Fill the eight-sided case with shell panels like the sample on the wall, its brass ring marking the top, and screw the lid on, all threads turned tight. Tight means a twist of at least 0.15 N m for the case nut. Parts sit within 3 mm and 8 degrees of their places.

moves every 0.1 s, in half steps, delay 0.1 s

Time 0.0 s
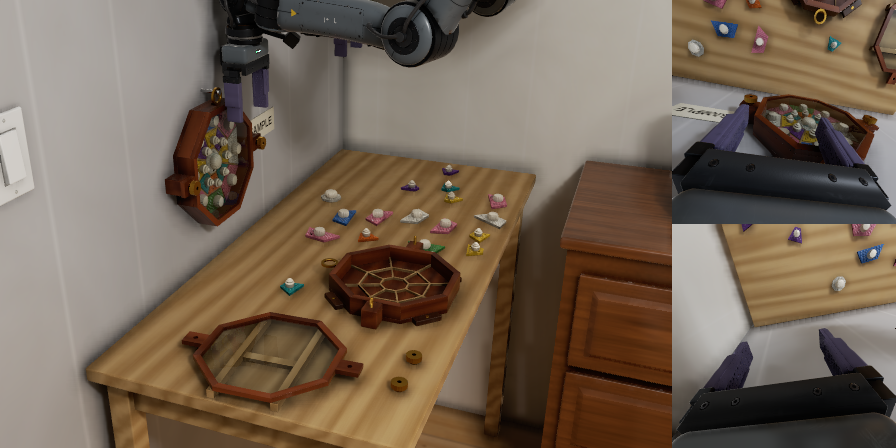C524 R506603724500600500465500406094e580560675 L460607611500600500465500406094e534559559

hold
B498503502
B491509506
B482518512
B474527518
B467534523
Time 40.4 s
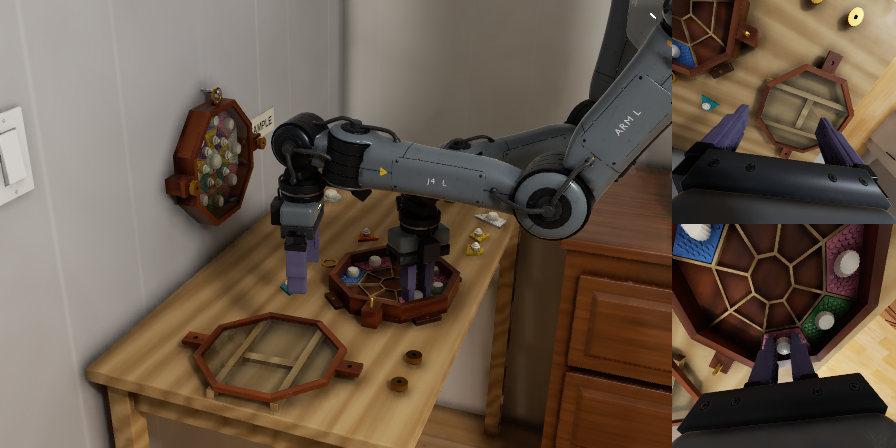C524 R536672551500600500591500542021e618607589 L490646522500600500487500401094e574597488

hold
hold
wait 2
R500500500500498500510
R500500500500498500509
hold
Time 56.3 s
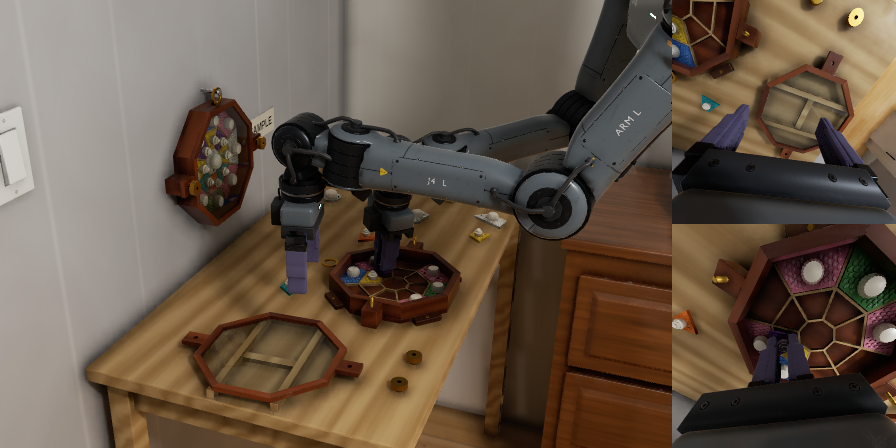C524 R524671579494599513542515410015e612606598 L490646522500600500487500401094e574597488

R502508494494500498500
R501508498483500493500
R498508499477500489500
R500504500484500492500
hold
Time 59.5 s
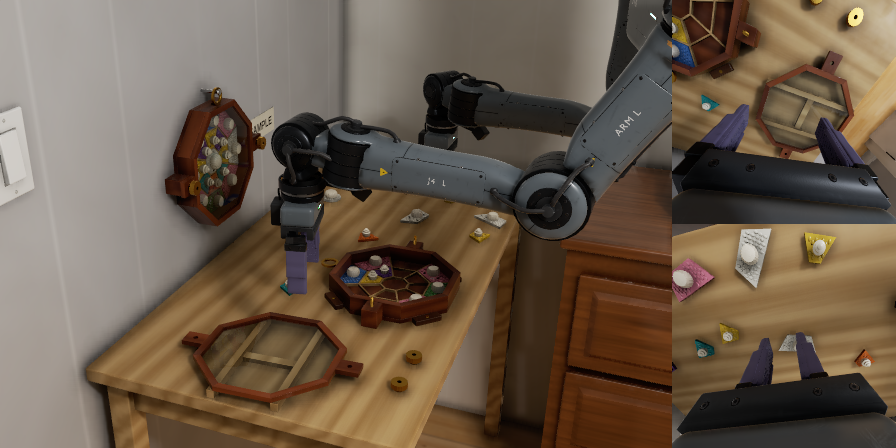C524 R558661656500600499458499409034e626608601 L490646522500600500487500401094e574597488

R535512580503526499500
R528514560500520500500
R515516538500512500500
R507516520501506498500
R504510506
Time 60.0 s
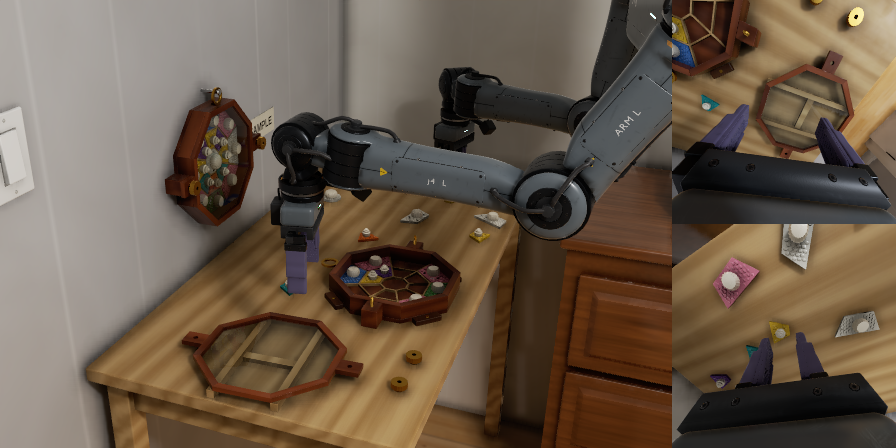C524 R565665673500600499441499419034e621607605 L490646522500600500487500401094e574597488

R502504501502502501500
hold
R500500500
R500504500
R500520500
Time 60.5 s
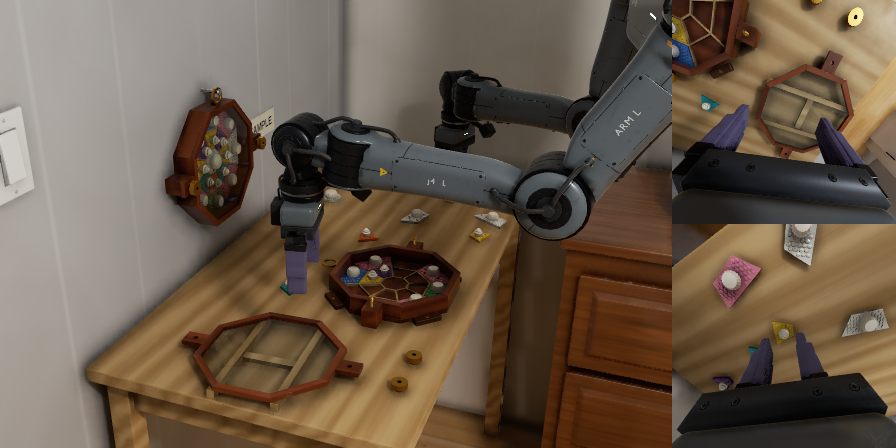C524 R566666673500600500440500420034e621607605 L490646522500600500487500401094e574597488

R498538499
R498542499
R498534499500500500466
R500520500
hold
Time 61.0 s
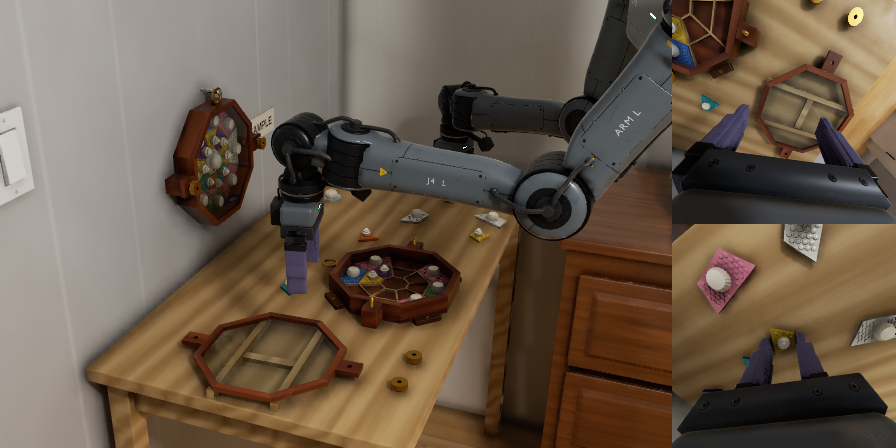C524 R566674673500600500440500420034e618607603 L490646522500600500487500401094e574597488

hold
hold
hold
R500496500
R500478500
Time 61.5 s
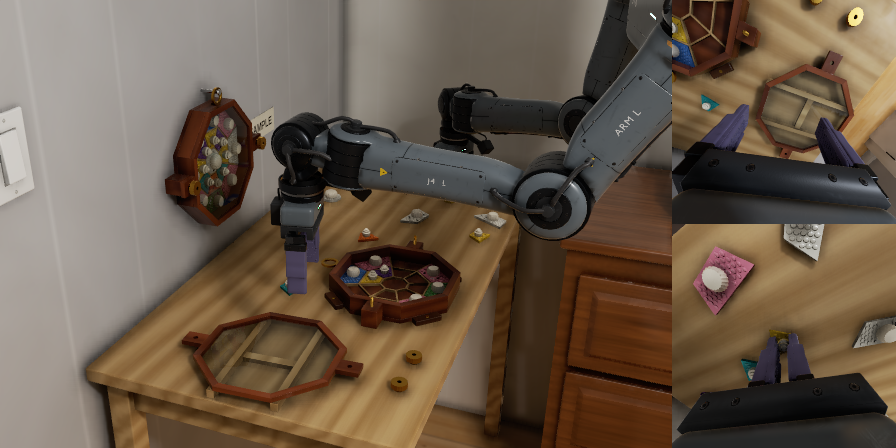C524 R566675673500600500440500420015e618607603 L490646522500600500487500401094e574597488

R501458498
R496448488
R490446472500498500500
R480454447500496500500
R474466425498494499500
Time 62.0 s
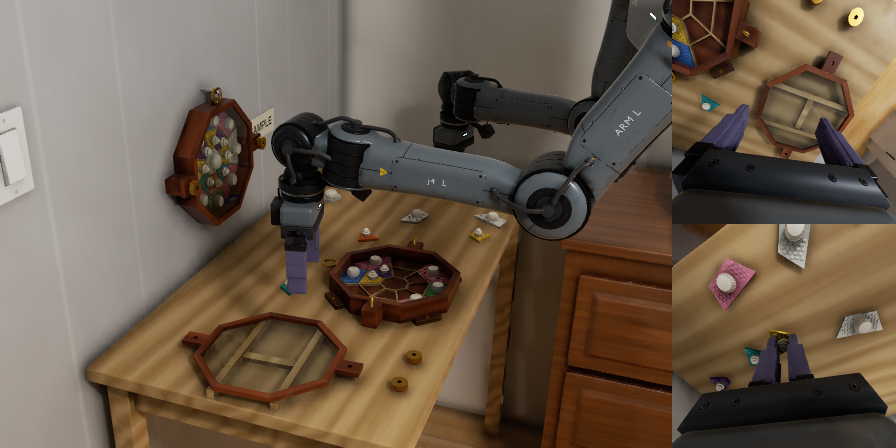C524 R564662669500600501440500420015e625608603 L490646522500600500487500401094e574597488

R467482405498490499500
R460494394500490500500
R459500387500490500500
R459502387497490501500e512500496
R460500389497490501500e504500501
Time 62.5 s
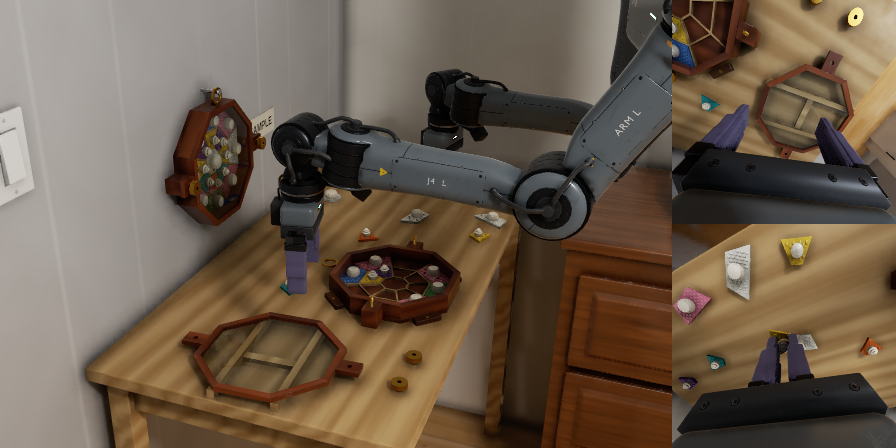C524 R555659644500600501447501415015e632608601 L490646522500600500487500401094e574597488

R460500389500490500500
R460500389500490500500
R458500389497490501500
R456500388497490501500
R458500389500490500500
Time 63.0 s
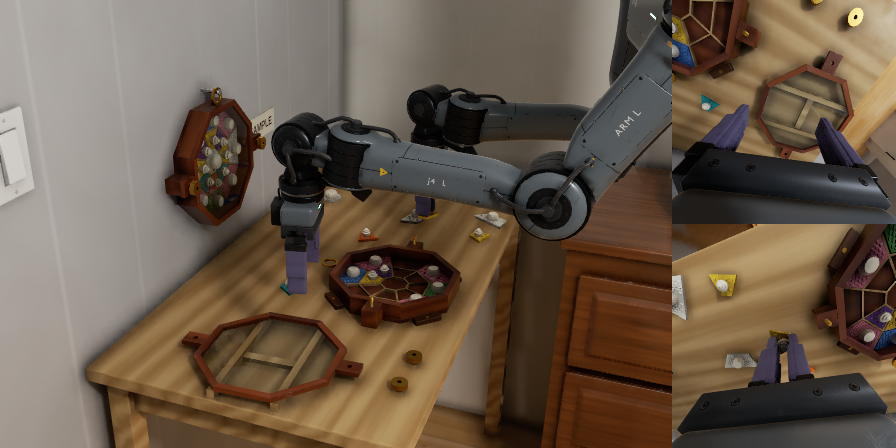C524 R544659612500600500456500410015e630608602 L490646522500600500487500401094e574597488

R461502396500490500500
R465506404497490501500
R470514419497492501500
R478522437500494500500
R487526463
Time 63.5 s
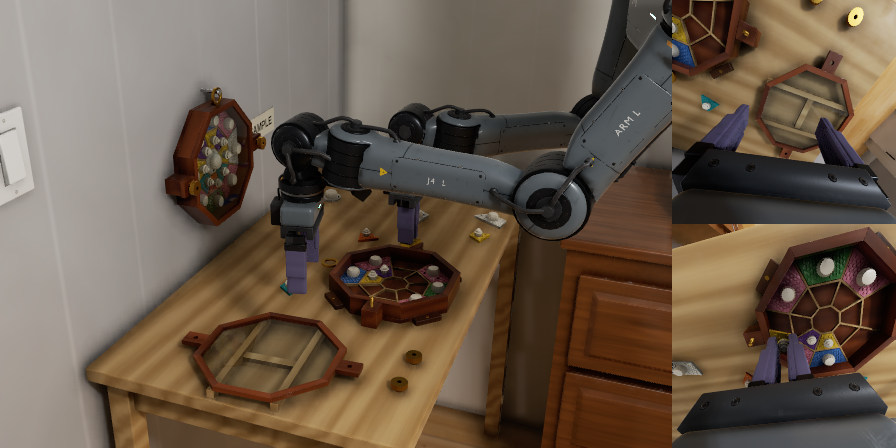C524 R534661585500600500464500407015e620608597 L490646522500600500487500401094e574597488

R493526480500498500500
R497516492
hold
hold
hold
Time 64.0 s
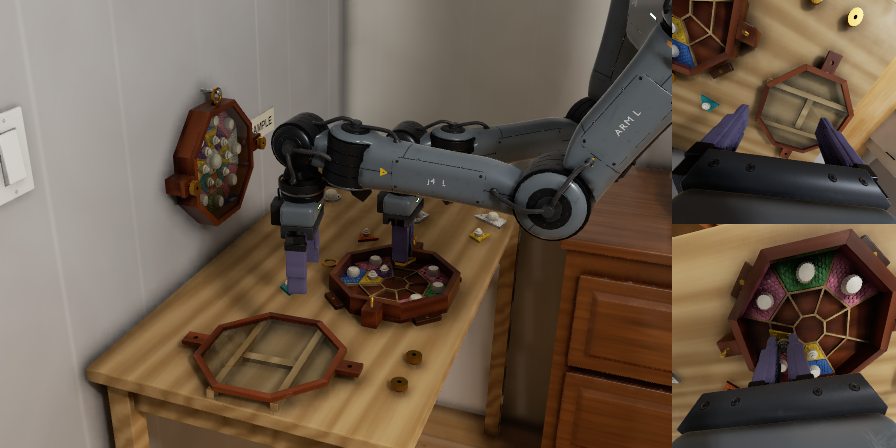C524 R532666579500600500466500406015e618608593 L490646522500600500487500401094e574597488

R500512500515500495500
R501524503528500490500
R500526506520500493500
R500520500
R502514494
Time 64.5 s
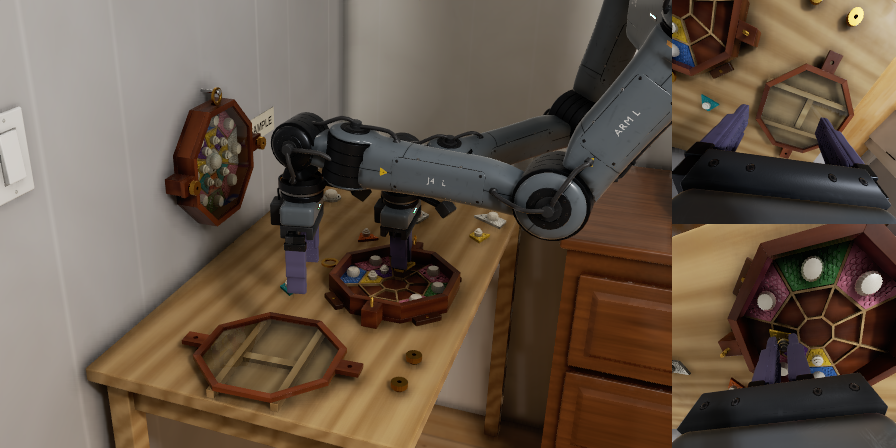C524 R532670580505599514466515407015e612606599 L490645522500600500487500401094e574597488

R498508495495500502500
R497506497483500506500
R501508498475500509500
R502506501484500507500
R502502501495500502500
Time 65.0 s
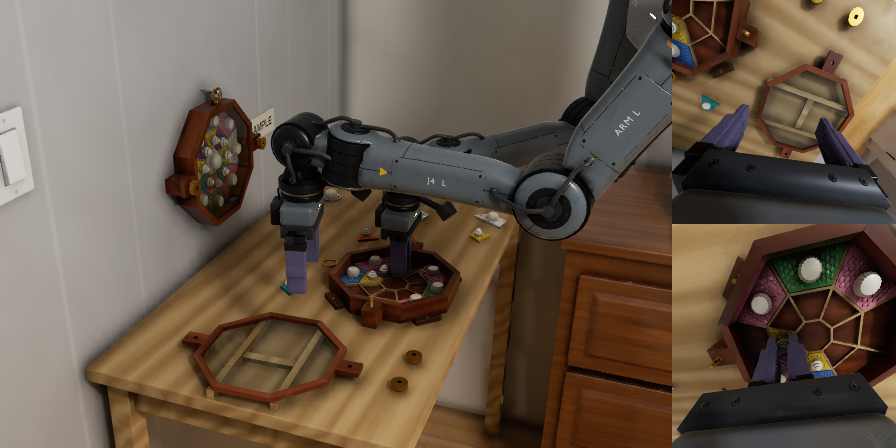C524 R532673579501600502466502406015e617607590 L490646522500600500487500401094e574597488

hold
hold
R500500500500500500510
R499500502500500500509
hold
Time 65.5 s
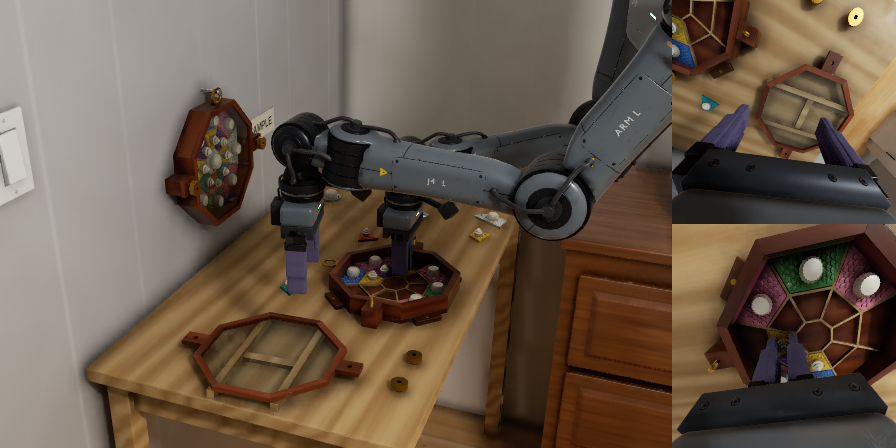C524 R532673579500600500466500406016e619608589 L490646522500600500487500401094e574597488

R500500500
R500496500
R500476500
R501456503500500500516
R503452514500502500500
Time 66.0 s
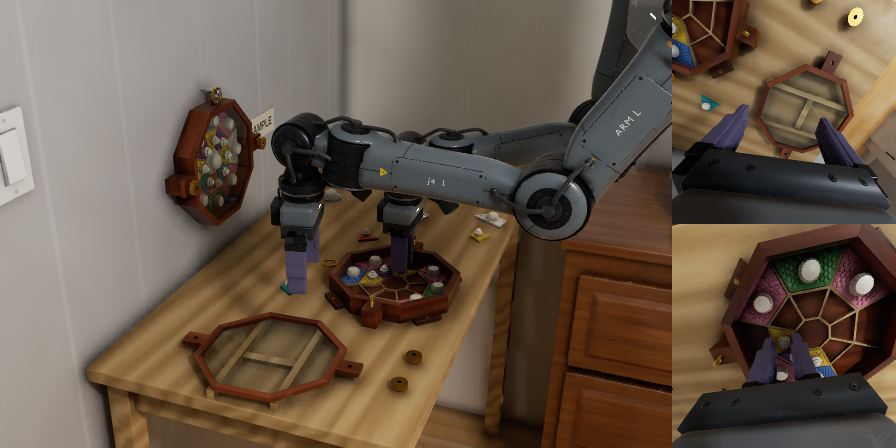C524 R532669579500600500466500406024e619608590 L490646522500600500487500401094e574597488

R506458528
R510470551500506500500
R514482574501508498500
R516494595501510498500
R517498608500512500500
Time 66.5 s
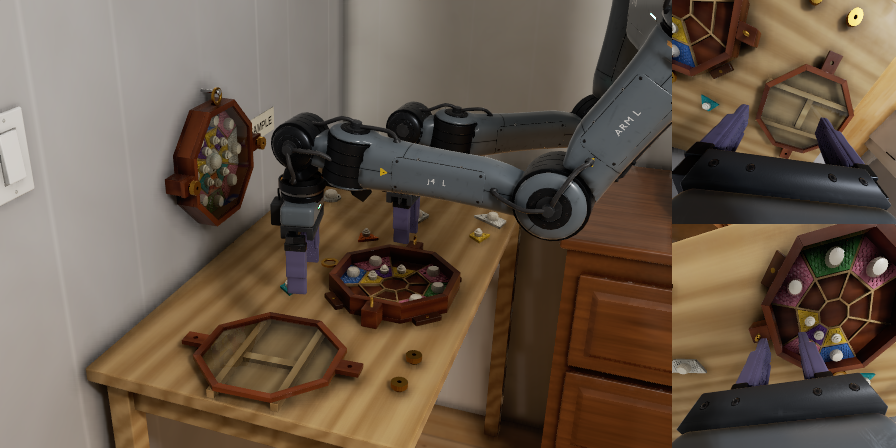C524 R534660593500600500461500408040e621608598 L490646522500600500487500401094e574597488

R520500611500512500500
R520500611500512500500
R520500611502512501500
R519502609502512501500
R518506606501512498500
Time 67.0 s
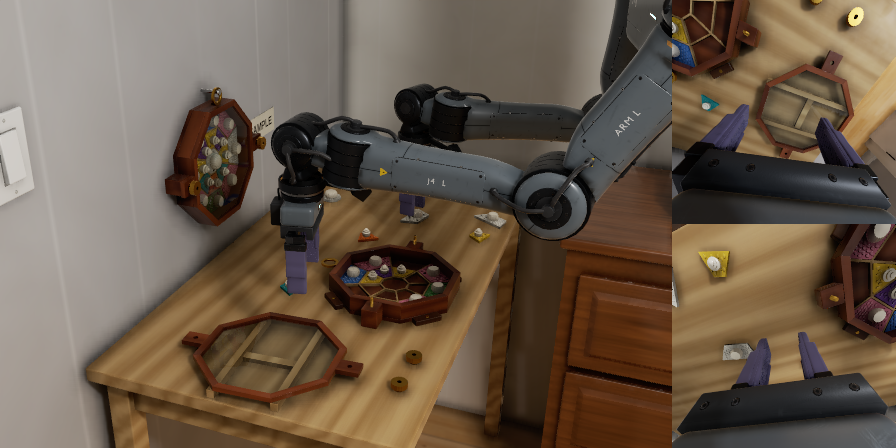C524 R540660624500600500450499413040e625608600 L490646522500600500487500401094e574597488

R516510597501510498500
R513512581502508501500
R513516559502506501500
R508516535
R503516520500502500500
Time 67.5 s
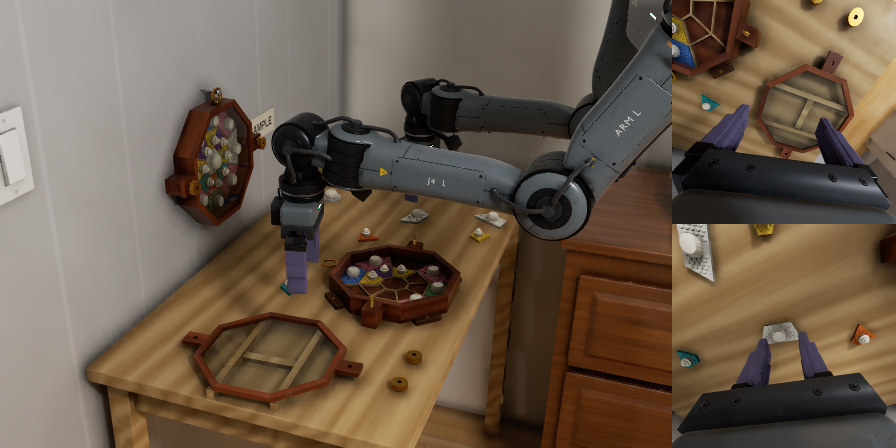C524 R544664646500600500444500417040e620608601 L490646522500600500487500401094e574597488

hold
R499502502
hold
hold
R500520500
R500540500
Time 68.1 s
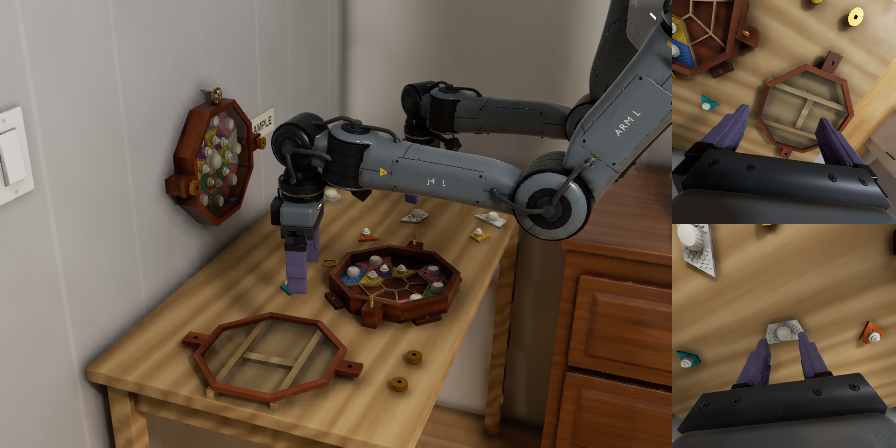C524 R544666648500600500443500418040e619607601 L490646522500600500487500401094e574597488

R499542497
R498536499502500501460
R500520500
R501506498500500500500
R500500500
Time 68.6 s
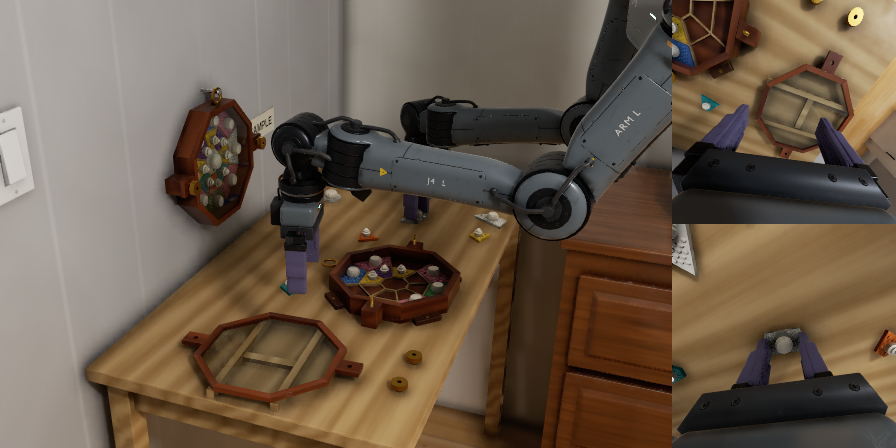C524 R544675648500600500443500418036e616607598 L490646522500600500487500401094e574597488

hold
hold
R500496500
R500478500
R501458498
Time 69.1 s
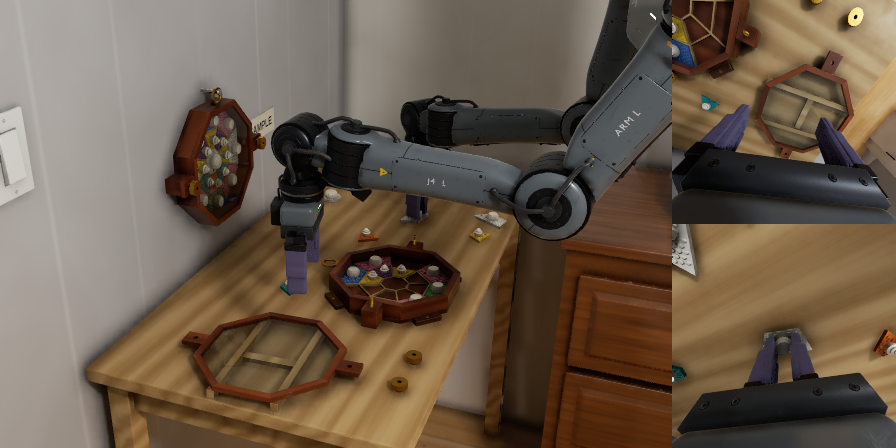C524 R544674648500600500443500418021e616607598 L490646522500600500487500401094e574597488

R498448488500494500500
R494446472500484500500
R487454445498470499500
R482466422498458499500
R476482402500448500500
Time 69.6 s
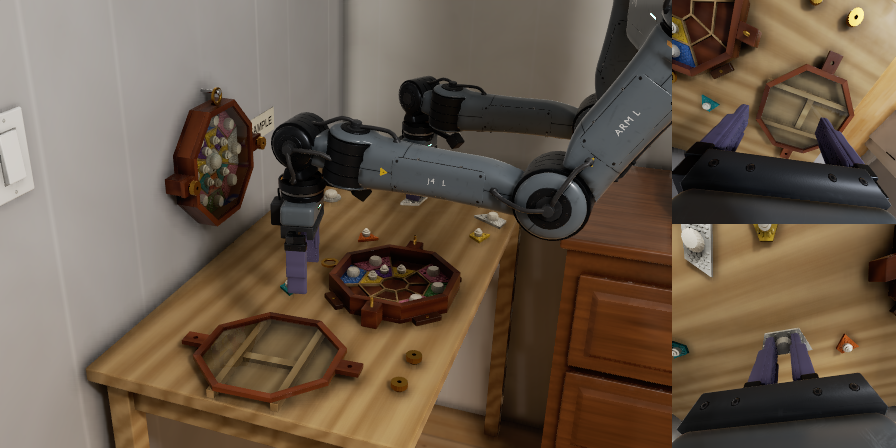C524 R542660639500600500458500409021e622608601 L490646522500600500487500401094e574597488

R474494391500440500500e509500493
R472500386498438499500
R472500386498438499500
R473500384500438500500
R473500384499438502500
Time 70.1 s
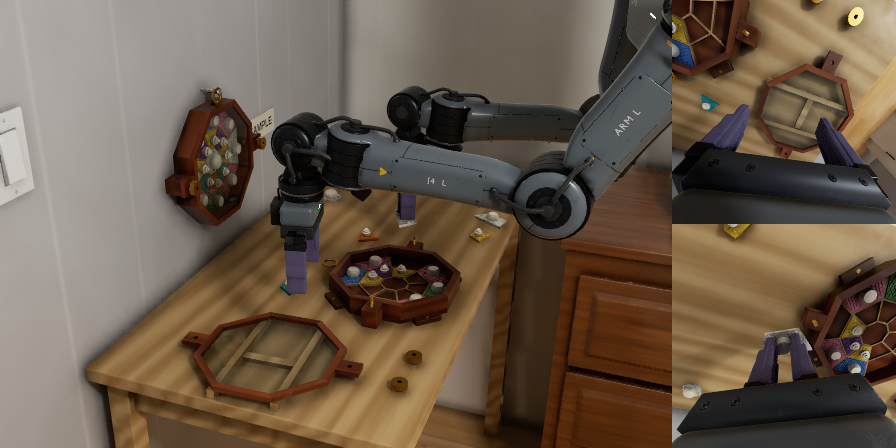C524 R535659608500600500515500401021e624608599 L490646522500600500487500401094e574597488

R472500386497438501500
R472500386498438499500
R472500386500438500500
R474500386499440502500
R476502393497442501500
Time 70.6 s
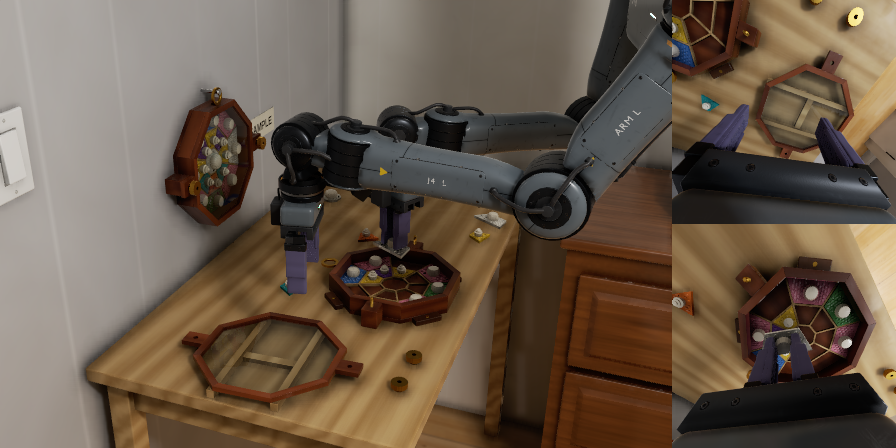C524 R527659576500600501569500427021e617607593 L490646522500600500487500401094e574597488

R477506401498446499500
R480514419500456500500
R486520438500466500500
R492526460498478499500
R495526479499490502500
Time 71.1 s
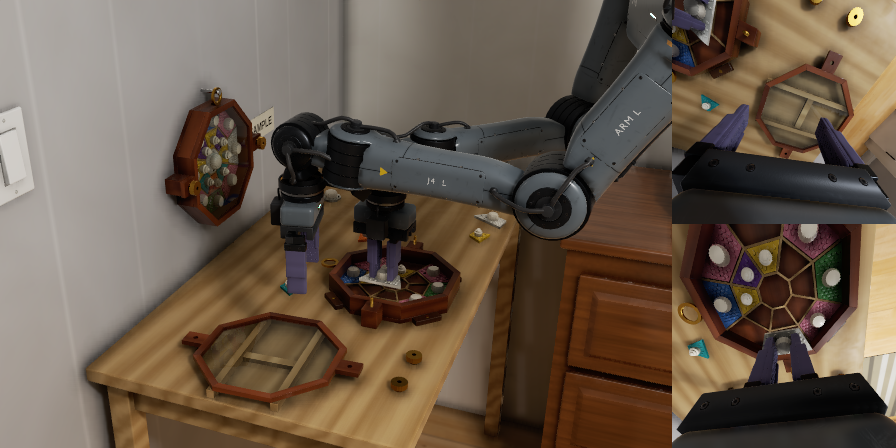C524 R522664552501600500593500464021e606605584 L490646522500600500487500401094e574597488

R497516492499496502500
hold
hold
hold
R500514500
R499526497
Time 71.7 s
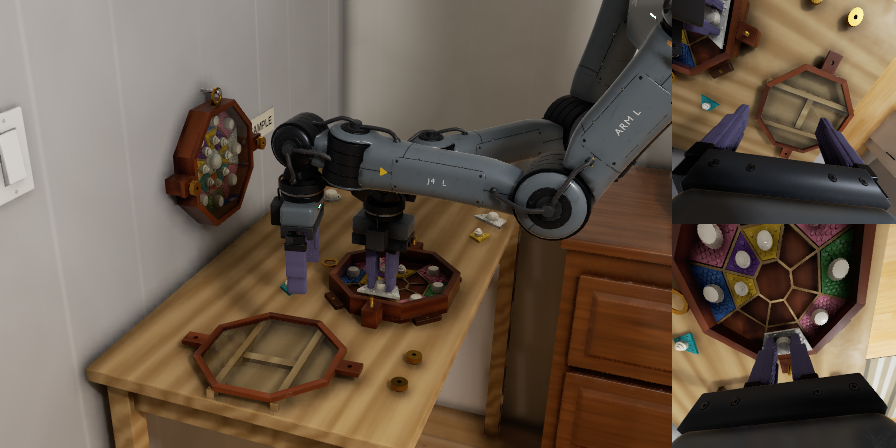C524 R522666551500600500594500466021e606604584 L490646522500600500487500401094e574597488

R499526497
R499520497
R500516500
R500512500
R500508500
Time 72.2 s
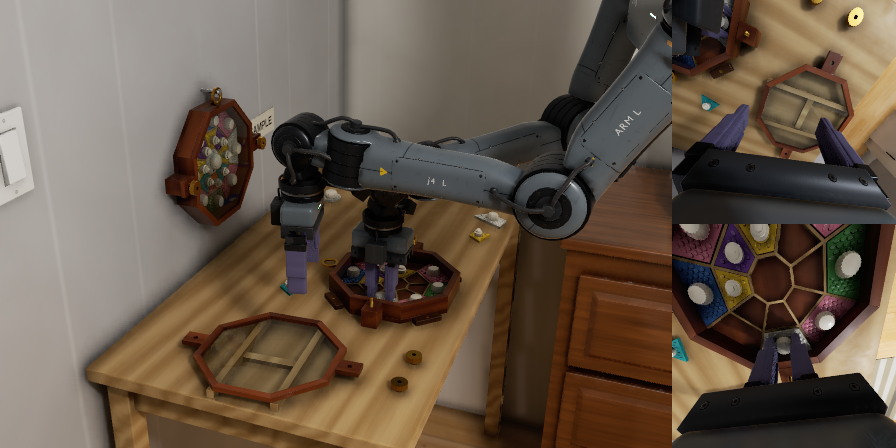C524 R521672550500600500594500466021e605604583 L490646522500600500487500401094e574597488

hold
hold
R499500502500500500510
R499500502500500500509
hold
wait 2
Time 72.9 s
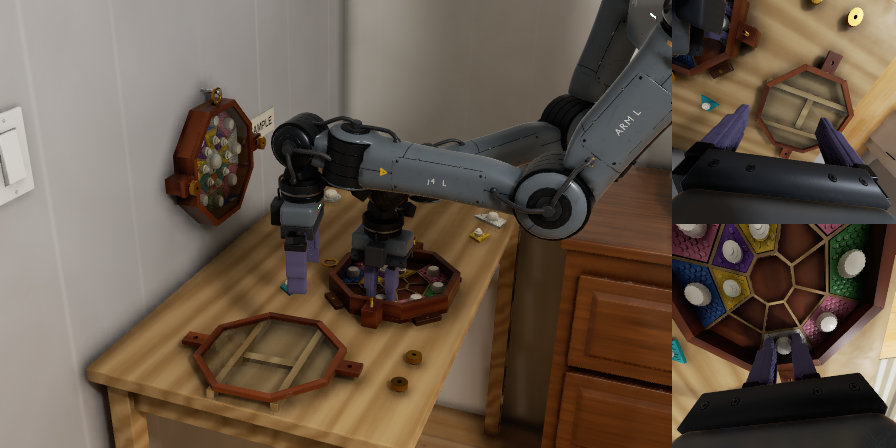C524 R521673551500600500594500466031e605604583 L490646522500600500487500401094e574597488

hold
R501496498
R501476498
R501458503500500500504
R505452515500504500500
R511456532501512498500
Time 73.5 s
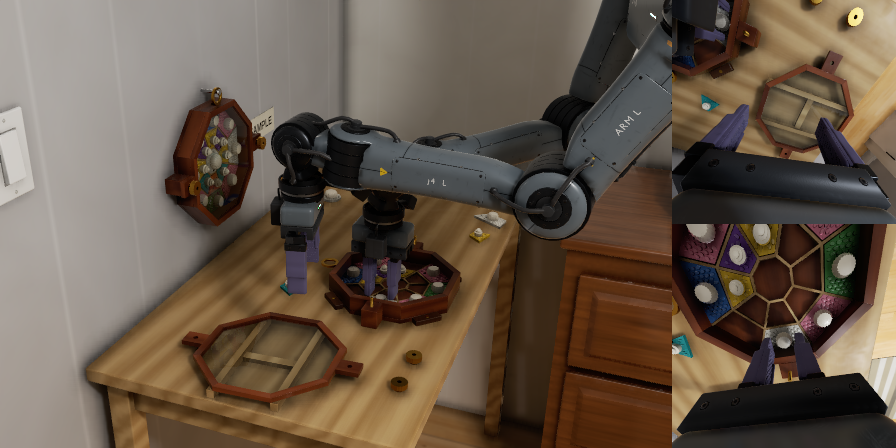C524 R522666551499600500594500465030e607605584 L490646522500600500487500401094e574597488

R518470557501522498500
R525484579500532500500
R534494599500540500500
R537498614500544500500
R537500618500546500500
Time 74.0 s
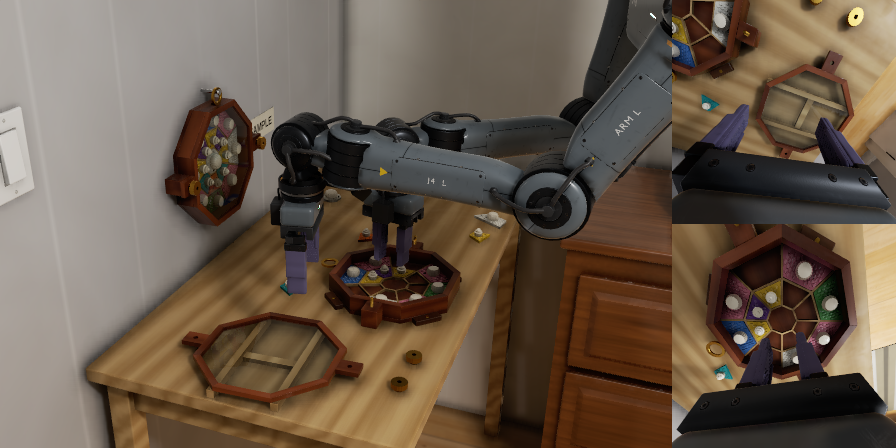C524 R527660569500600500583500444034e615607590 L490646522500600500487500401094e574597488

R537500618501546498500
R537500618501546498500
R537500618502546501500
R539502619502546501500
R539502619501548498500
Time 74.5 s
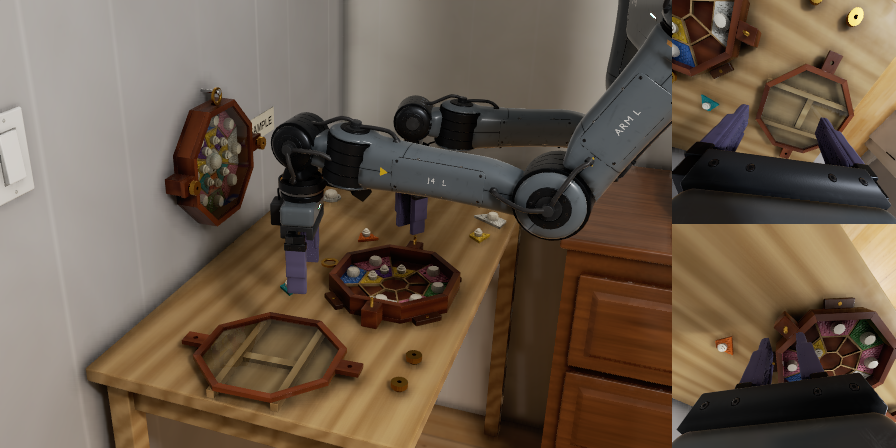C524 R538660602500600500550500413034e628608595 L490646522500600500487500401094e574597488

R535500617501548498500
R535500617500546500500
R537500618502546501500e493500517
R537500618503546499500e488500525
R536500620503546499500e479498526
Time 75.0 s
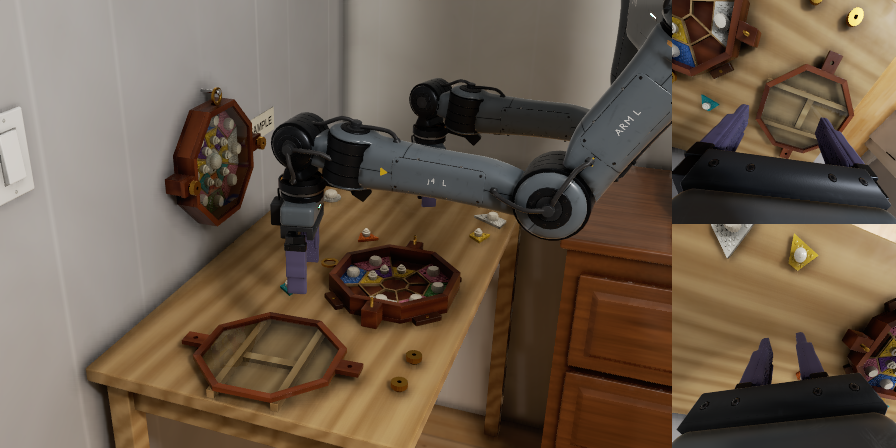C524 R549661635500600499506499400034e629608596 L490646522500600500487500401094e574597488

R537500618500546500500e473496530
R537500618500546500500e470496538
R535500617503546499500
R535504613503544499500
R532508603500540500500
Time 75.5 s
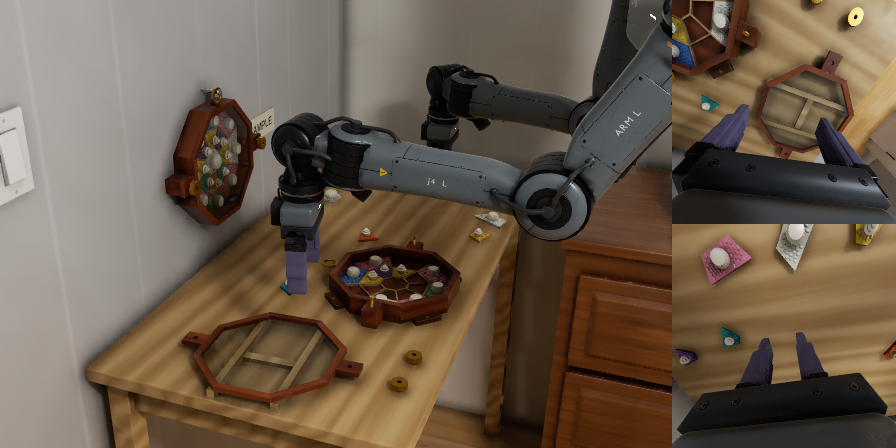C524 R560661672500600500458500409034e620607608 L490646522500600500487500401094e574597488

R525512583500532500500
R520514564503524499500
R512518539503516499500
R507518520500508500500
R501510509500504500500
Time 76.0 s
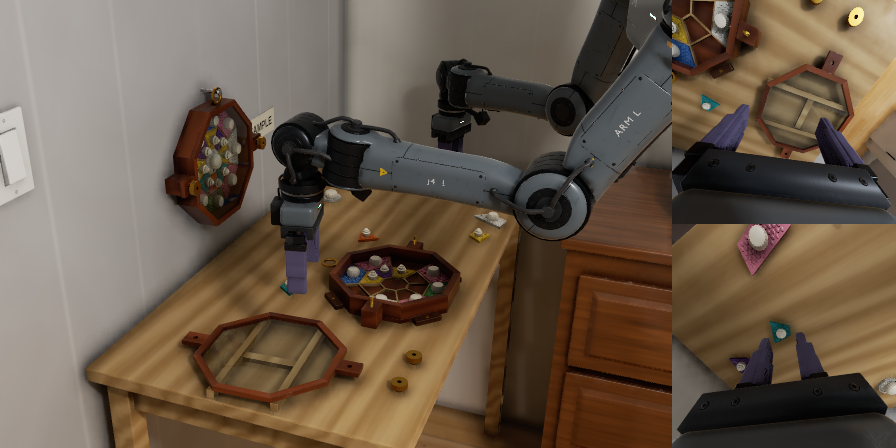C524 R566665690500600500437500422034e613604615 L490646522500600500487500401094e574597488

hold
hold
hold
R501520498500498500500
R501540498500496500500
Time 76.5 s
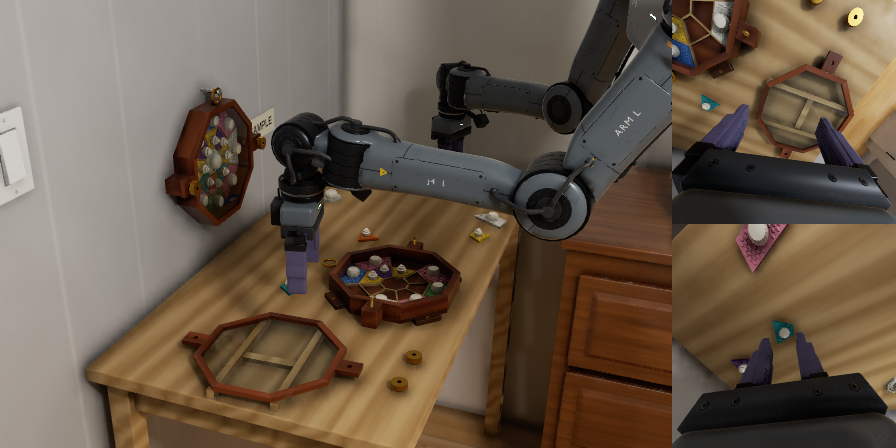C524 R566666691500600500436500423034e613604616 L490646522500600500487500401094e574597488

R501544498
R500534500502498501466
R500520500
R501506498500500500500
hold
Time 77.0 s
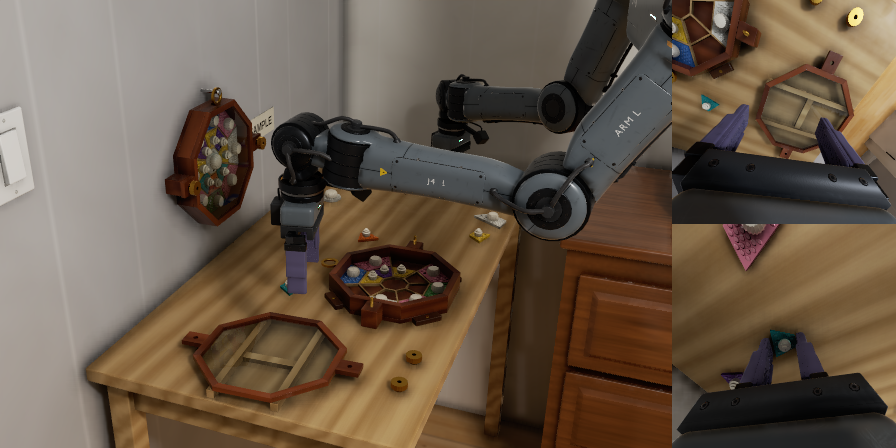C524 R566675690500600500438500422030e610604615 L490646522500600500487500401094e574597488

hold
hold
R500496500
R500480500
R499460497
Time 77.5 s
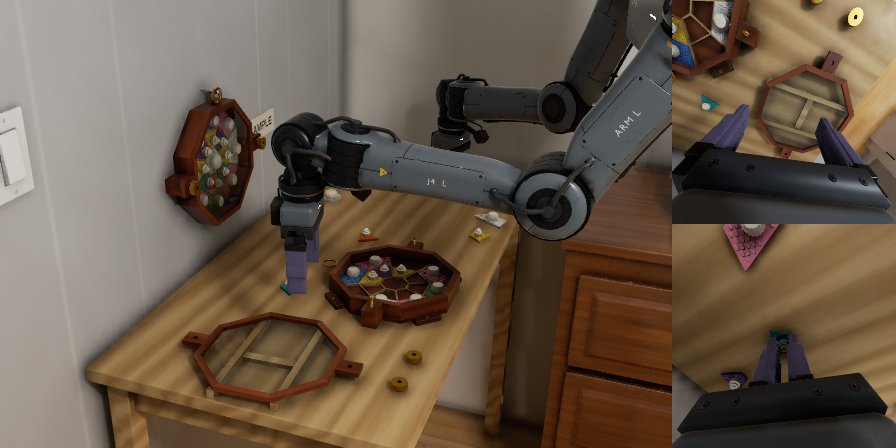C524 R566673690500600500438500422015e611604614 L490646522500600500487500401094e574597488

R497448486500502500500
R493446469500504500500
R486454443498506499500
R479466416498510499500
R475482395500512500500
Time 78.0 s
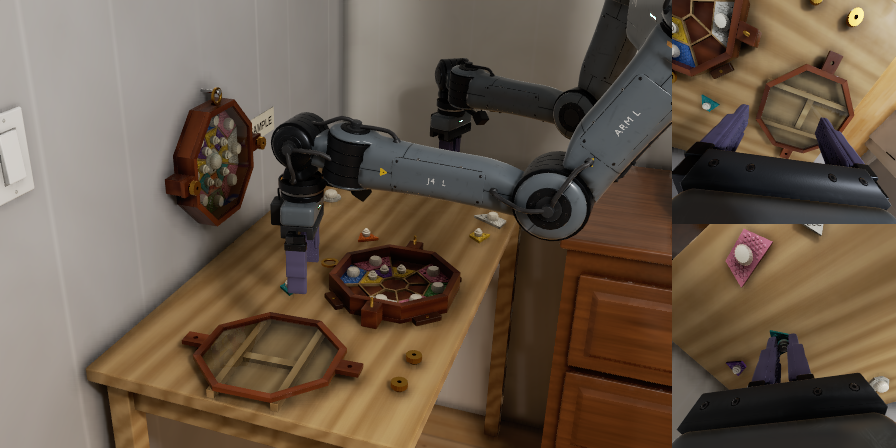C524 R563660678500600501434501425015e620606610 L490646522500600500487500401094e574597488

R471496383498512499500
R470502376498514499500
R471500379499514502500
R471500377499514502500
R470502376498514499500
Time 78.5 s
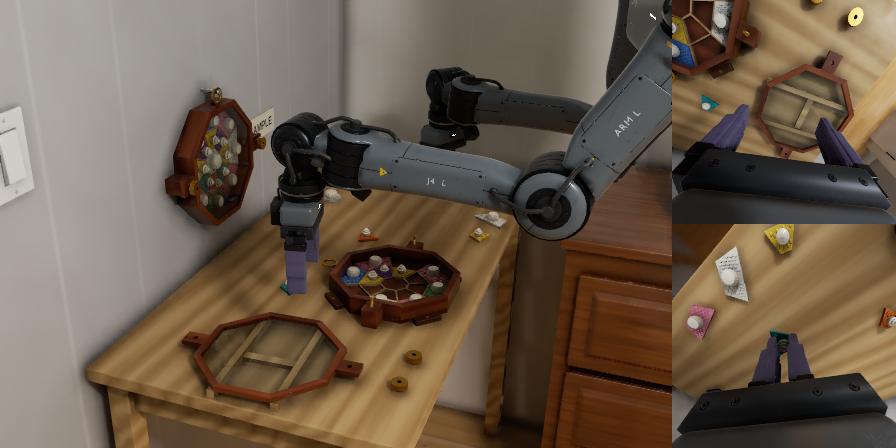C524 R556659648500600501426500433015e629608603 L490646522500600500487500401094e574597488

R469502378498514499500
R468500380498514499500e502498512
R471500379500514500500e492498514
R471500379500514500500e481498510
R469500378497514501500e469500503
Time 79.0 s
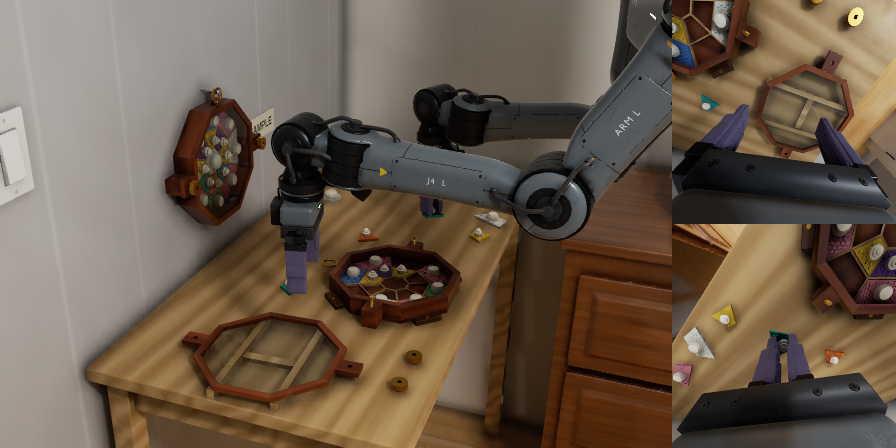C524 R547659610500600501416501445015e631607606 L490646522500600500487500401094e574597488

R468500380497514501500e460500497
R471504388500514500500e458500487
R473508395500512500500e458500477
R476514413500510500500
R483520433500508500500
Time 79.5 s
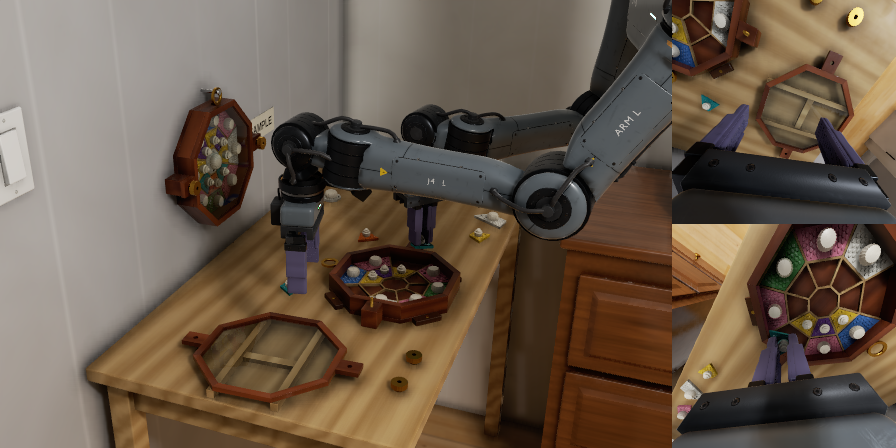C524 R540660582500600501411500455015e622607603 L490646522500600500487500401094e574597488

R490524460
R496526477497502501500
R499516491
R499504497
hold
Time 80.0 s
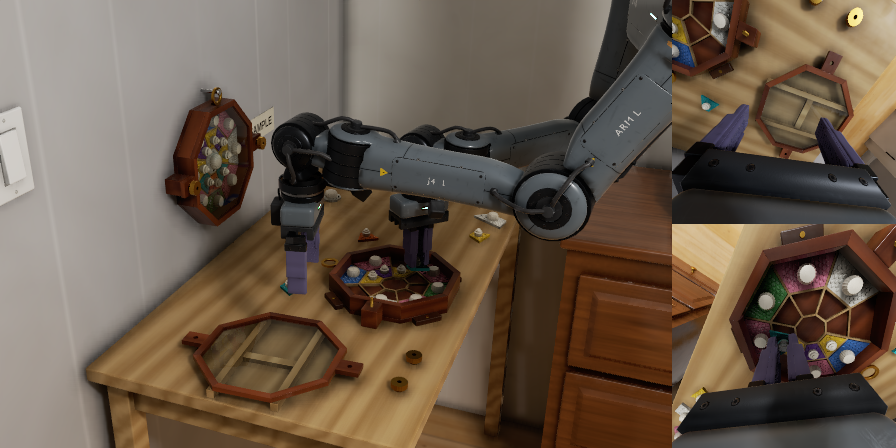C524 R538666573500600500409500458015e619608594 L490646522500600500487500401094e574597488

R499500502
R500502500501500496500
R502514501508500486500
R501524503512500475500
R499522502508502480500
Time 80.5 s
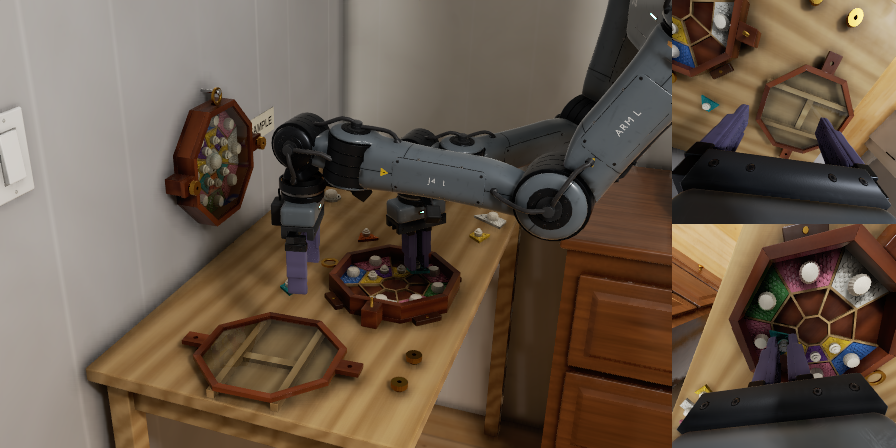C524 R538668574508600504410509458015e616607595 L490646522500600500487500401094e574597488

R499518497
R499514497499500502500
R497510497497498507500
R497506497493498517500
R500506500490500524500
